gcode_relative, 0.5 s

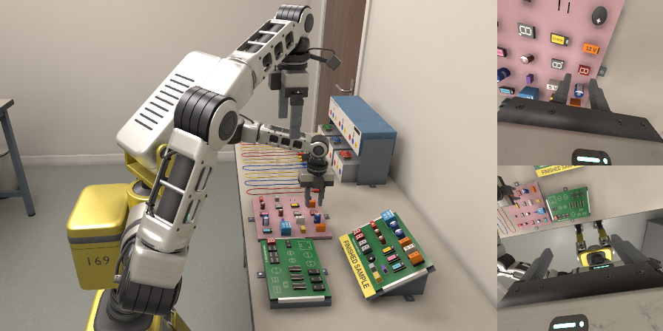R 338 52 476, 0 0 -100, 0 -100 0, 110. L 517 376 55, 0 -1 -100, 100 -4 0, 34. Base. Camera 149 -753 793, 11 88 -46, 99 -12 1

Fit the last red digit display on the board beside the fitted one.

T2 G91 G1 X5.3 Y5.1 Z-20.1
